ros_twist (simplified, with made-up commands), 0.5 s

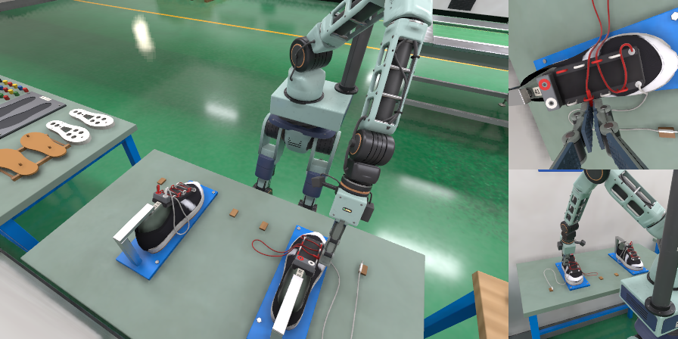R 558 249 123, 45 -1 -89, -89 2 -45, 4. Base. Camera 892 206 698, -64 -30 -71, -44 90 2

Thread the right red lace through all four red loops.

twist: {linear: {x: -0.016, y: 0.048, z: 0.015}, angular: {x: -0.03, y: 0.03, z: 0.12}}
gripper: {position: 0.000}
cmd_vel: {linear: {x: 0.000, y: 0.000}, angular: {z: 0.000}}
